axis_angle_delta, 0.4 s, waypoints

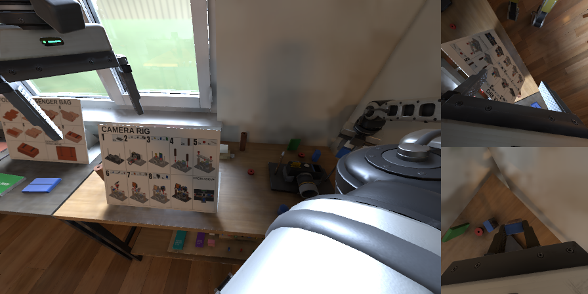R 115 -758 118, 6 -24 -97, -98 -21 -1, 33. L 402 -40 410, 0 0 -100, 0 100 0, 110. Base. Head -40 41. Camera 104 -55 536, 58 -48 -66, -64 -76 0

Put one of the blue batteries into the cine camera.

right position: 2.0 6.9 7.3; rotation: 0.05 0.03 -1.00 32.8; gripper: 2.8
left position: 0.0 0.0 0.0
base: 0.0 0.0 0.0
